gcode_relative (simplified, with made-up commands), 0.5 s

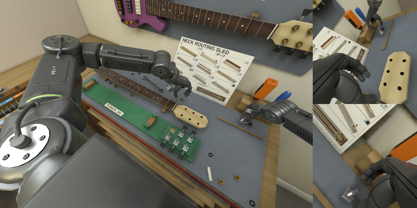R 652 -156 79, 0 0 -100, 98 19 0, 35, tips 13 15 104, 20 63 105, 5 63 105, -8 34 56, -17 33 50. L 502 158 185, 0 -1 -100, -76 65 -1, 32, tips 12 -17 104, 20 -62 106, 5 -62 105, -8 -34 55, -18 -33 50. Base. Head 33 52. Camera 118 42 615, 51 34 -79, 55 -84 0

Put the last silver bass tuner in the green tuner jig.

T1 G91 G1 X4.3 Y-0.5 Z-33.7 A0.2 B-0.2 C-0.9 S35.9
T2 G91 G1 X0.0 Y0.0 Z0.0 A0.0 B0.0 C0.0 S32.2
